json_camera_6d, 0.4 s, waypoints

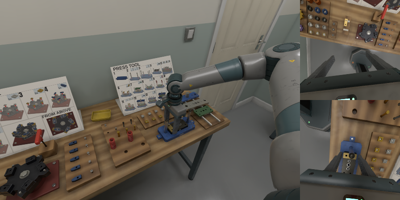R 108 139 725, 1 79 61, -47 -54 70, 64. L -502 195 230, 0 80 60, 68 -44 59, 128. Base. Camera 1421, 0 -79 -61
{"right": {"position": [0.108, 0.139, 0.725], "rotation": [-0.880, 0.294, -0.372, -0.474, -0.537, 0.698], "gripper": 0.064}, "left": {"position": [-0.502, 0.195, 0.230], "rotation": [-0.736, -0.409, 0.540, 0.677, -0.444, 0.587], "gripper": 0.128}, "base": [0.000, 0.000, 0.000]}

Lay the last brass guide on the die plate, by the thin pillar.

{"right": {"position": [0.097, 0.097, 0.696], "rotation": [-0.841, 0.335, -0.426, -0.542, -0.512, 0.667], "gripper": 0.064}, "left": {"position": [-0.502, 0.195, 0.230], "rotation": [-0.736, -0.409, 0.539, 0.677, -0.444, 0.587], "gripper": 0.128}, "base": [0.000, 0.000, 0.000]}
